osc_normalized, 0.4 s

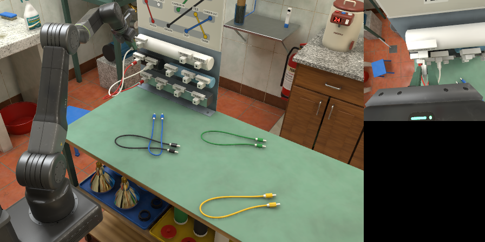R 774 267 275, 51 1 -86, 2 -100 0, 15. Base. Camera -306 -812 979, 65 47 -60, 60 -80 2

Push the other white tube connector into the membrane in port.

[0.081, 0.000, -0.003, 0.000, 0.000, 0.000, 0.99, 0.000, 0.000, 0.000]
